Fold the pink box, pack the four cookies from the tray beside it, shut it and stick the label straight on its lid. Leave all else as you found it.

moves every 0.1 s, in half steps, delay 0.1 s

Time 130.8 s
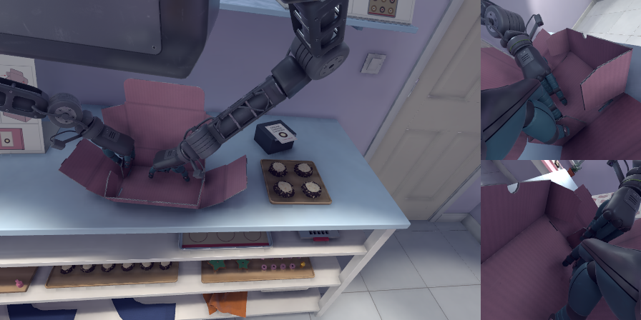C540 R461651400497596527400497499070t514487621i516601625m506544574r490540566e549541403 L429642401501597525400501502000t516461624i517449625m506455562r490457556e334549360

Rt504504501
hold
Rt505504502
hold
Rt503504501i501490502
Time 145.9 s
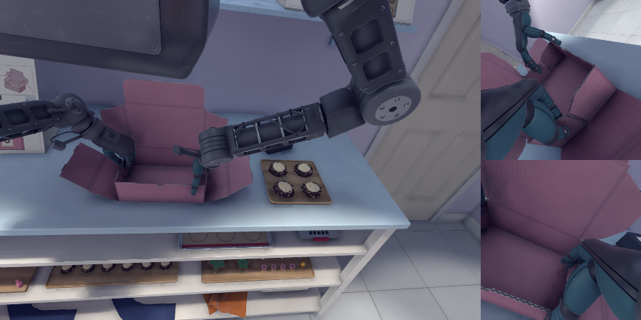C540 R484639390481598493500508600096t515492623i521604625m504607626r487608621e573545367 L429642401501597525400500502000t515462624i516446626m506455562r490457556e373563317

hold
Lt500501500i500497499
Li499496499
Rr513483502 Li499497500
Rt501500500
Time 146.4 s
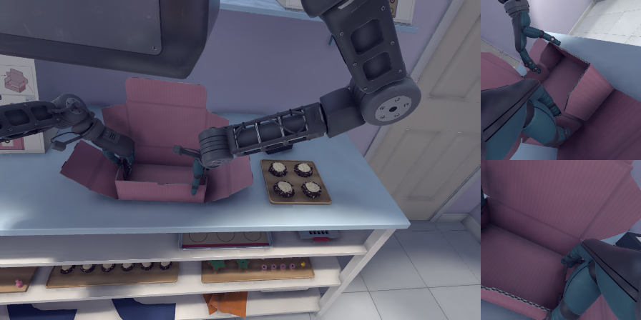C540 R484639390481598493501508600096t515492623i521604625m504606626r487607622e573545367 L429643401500597525400500502000t516464624i516443625m506454562r490457556e373563317

L498488499496498500500t499504500i499495500m500500504r500502504
Rr513482502 L498466499490494498500t500502500i500498500m500501507r500501505
Rm485505497 L496444499484492496500t499507500i499494500m500502511r500501505
Rr513483501 L493430495479490494500t500502500i500498500m500501508r500501506
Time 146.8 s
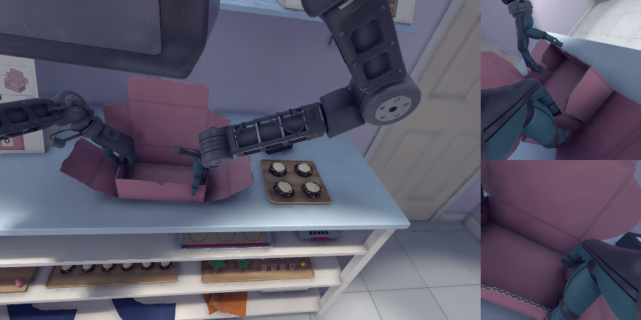C540 R484639390481598493501508600096t516492623i521604625m503607626r488607622e573545367 L428638401501598520400501499004t515466624i516439625m506455567r490458560e373563316

Rm487504497 L481424488474490490500t500506500i500495500m500501510r500501505
L465424478470490484500i500496500r500501504
Rt499501500m488504497r510488501 L446432469468494477500m500500501
Rr510489501 L433442462468496473500m500500497
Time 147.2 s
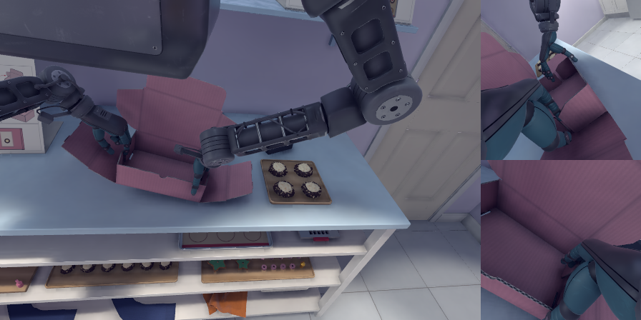C540 R484639390479598492501508600096t516491623i521604625m502607625r490603622e573545367 L424623397508600502401508492013t515472624i515431626m507457578r490460565e369561314

Rm489503498r510490501 L418454463478498468500
L409466470491498462500e466470472
Rt499501500r509491501 L401478480504498461500e476474474
Rm490503498r509492501 L402486489512496462500e486482482
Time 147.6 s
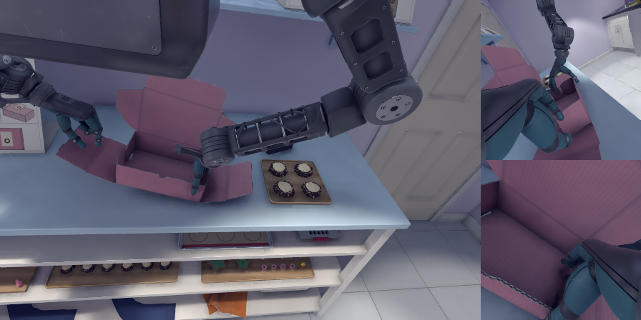C540 R484639390479597492501508600096t516491623i521604625m502607624r490603622e573545367 L408614390531595490405529488013t515473624i515433625m507457575r490460566e362555310

Rm490503498r509493501 L426494493513496471500e488490491
Rm491503499r508494501 L462498499
Rr508494501
Rr508495501 L501502503502500501500
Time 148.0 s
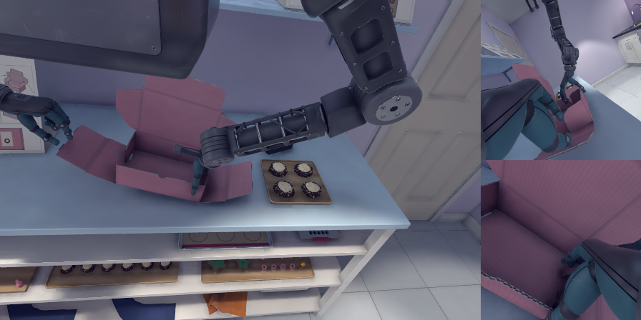C540 R484639390479597492501508600096t516491623i521604625m502608624r490604622e573545367 L396612389546589497411545489013t515473624i515433625m507457575r490460566e360554309

Rm492502499r507495501 L500502500
Rt499501500r507496501
Rm492501500
Rm493501500r506497501 Lt500501501i500499501
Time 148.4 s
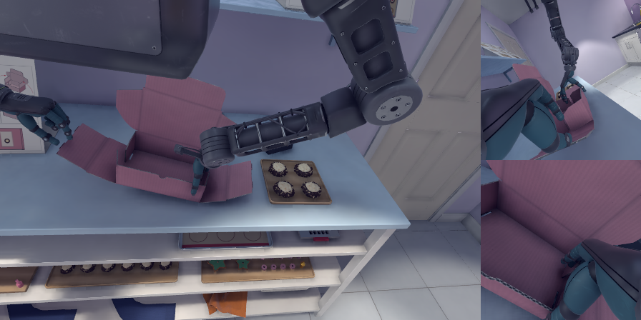C540 R484639390479597492501509600096t516492623i521604625m502608625r490605622e573545367 L396612389545589498411545490013t515473624i515433625m507457575r490460566e360554308

Lt500508502i500490502m499499506r500501504
Rm493500500r505498500 Lt499521503i501480502m498490530r499500523
Rm494500500 Lt500532500i501469499m497462547r498476549
Lt500530497i504472497m498447542r497448551
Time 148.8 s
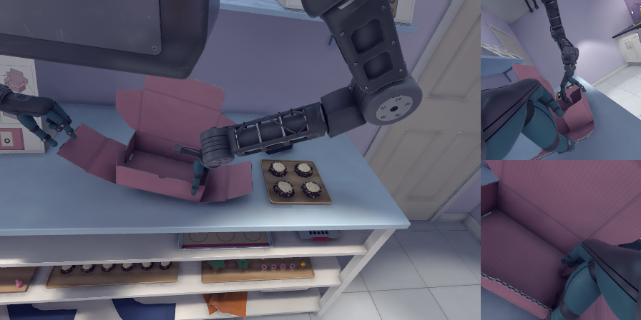C540 R484639390479597492501508600096t516491623i521604625m502608625r489604622e573545366 L396612389545589498411545490049t514493627i516412628m505447606r489459592e360554308

Rr505499500 Lt501519496i505482496m499450520r498436531
Rm495499499r504500500 Lm501471503r500460508
Rm495499500 Li502497499m501486499r500479498
Lm500494499r500492498
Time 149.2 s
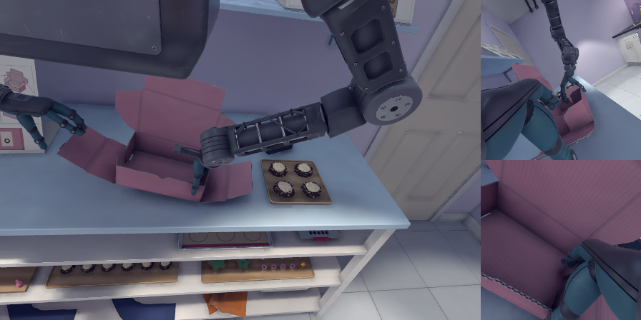C540 R484639390479597492501508600096t515491623i521604625m502608625r489605622e573545366 L396612389545589498411545490096t515512623i521398625m504396626r488399623e360554308

Rm496499500r504500499 Lt500498501i500499500m500500499r500497499
Rr503501499 L496502500501500498500t500496501i500501500m500502500
Rm496498500 L491506501503500499500t500499500i501500500
L487510501505500498500t500494502i500502501m500503501r500504500
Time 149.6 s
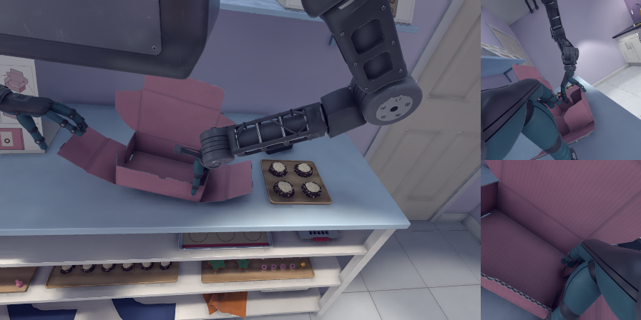C540 R484639390479597492501509600096t515491623i521604625m503608625r489605622e573545366 L396613389546589498412546490096t515510624i521398625m504396625r488396622e360554309

Rm497498500r503502500 L485512501t500486503i500507502m500506500r500506500
Rm497498501 L485510501503500497500t500495501i500505500m500505500
Rm497497501 L486510503505500498500i500500499m500504499r500505500
Rm497497501 L487510501505500498500i500496498m500504500r500504500
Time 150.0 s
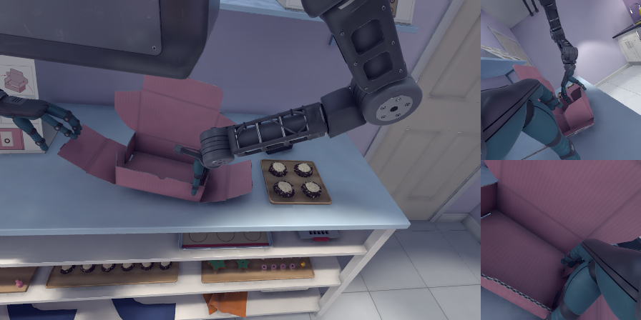C540 R484639390479597492501509600096t515491623i521604625m503607625r488606622e573545366 L393615390548588501413548491084t515503625i521406627m504402625r488402622e360554309

Rm498497501r502502499 L485510501504500500500t500499499i500498498m500505500r500505500
L485510501504500500500t500495499i500503498m500505500r500504500
Rm498497501 L485510501505500498500t499498499m500505500r500505500
L487510501505500498500t499497499i500501499m500505500
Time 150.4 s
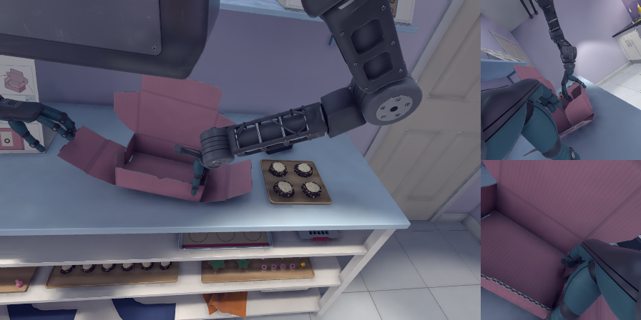C540 R484639390479597492501509600096t515491623i521604625m503607625r488606622e573545367 L390617390549587504413549493077t515499625i521408626m504408625r488408622e360555310

Rr502502499 L487510501505500498500t500496500i500504500m500505500r500505500
L486510503i500505500m500504500r500504500
L484510503503500497500t500495500m500505500r500505500
Rm498497500 L484510503505500498500t500496500i500504500m500504500r500504500
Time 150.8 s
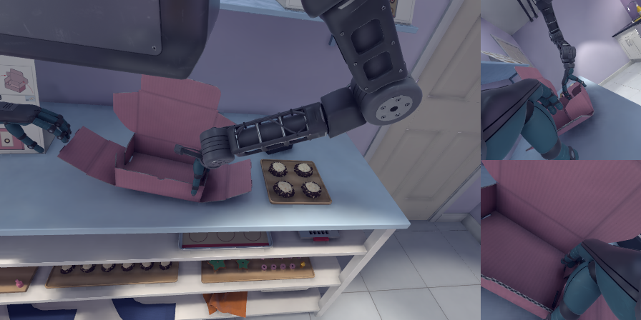C540 R484639390479597491501509600096t515491623i521604625m503607626r488607621e573545367 L387619390550586507414551495068t515495625i521412625m504413625r488413622e359555311

L485512501505500498500t500496500i500505500m500505500r500505500
L487512501504500500500t500495500m500504500r500504500
Rr502502500 L487510501504500500500i500505500m500505500r500505500
L487510501505500498500t500496500i500505500m500505500r500504500
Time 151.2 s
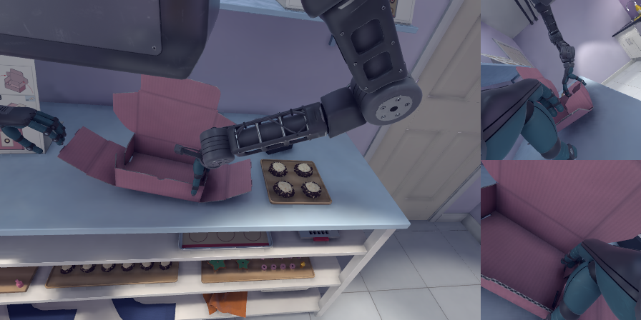C540 R484639390479597491501509600096t515491623i521604625m503606625r488607621e573545367 L384621391551585510414552496057t515490624i521418625m504419625r488419622e359556313

Rm499498500r501502500 L485510501505500498500t500496500i500505500
L489508502t500496500
Rm499499501 Lt500495500i500503500m500502500
Rr502500499 Lt501488498i500507499m500503499
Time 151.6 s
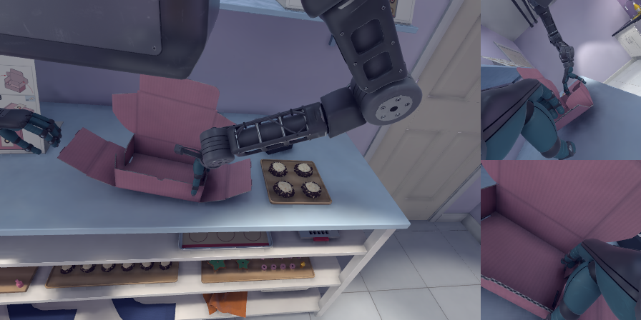C540 R484639390479597491501509600096t515491623i521604625m504605625r487608622e573545367 L382623391552585512415553498048t515485624i521423625m504423625r488421622e358556314

Lt500499500i501500500m500499500
Rm498500500r502499500 Li500498500
Rr502498501
hold
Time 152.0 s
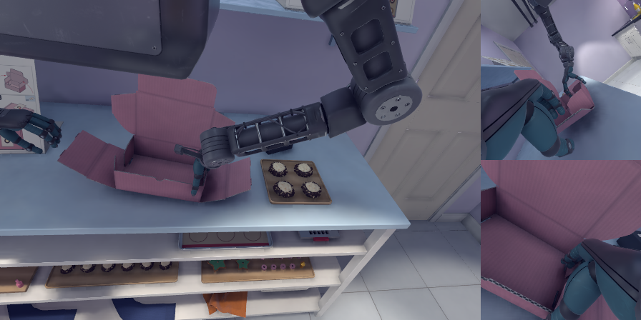C540 R484639390479597491501509600096t515491623i521604625m504605626r488610621e573545367 L382623391552585512415553498046t515483624i521423625m504422625r488421622e358556314

Rt500501500m498501499r502497501
Rr502496501
hold
Rm498502500r502495501
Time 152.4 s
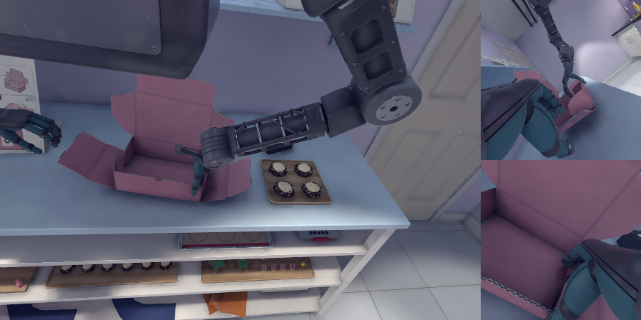C540 R484640390479597491501509600096t516492622i521604625m504605625r487609621e573545367 L382623391552585512415553497047t515484624i521423625m504422625r488421622e358556314

L499516508500500511500
Rr502495502 L498540523498504527500e500508517
L497558535499506538500
L497564537499506542500i500499500
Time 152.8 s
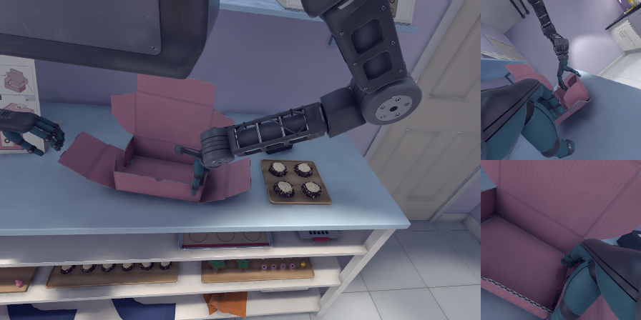C540 R484639390479597491501509600096t516491622i521604625m504606625r487608621e573545367 L381630395539592510408539499047t515484624i521423625m504422625r488421622e358558317

Rr502495501 L503556533499506530500
Rr502495501 L513540528498506510500t500501500m500499500r500499500
Rr502494501 L526516521499506480500
L538492508500506455500t500501500i500499500
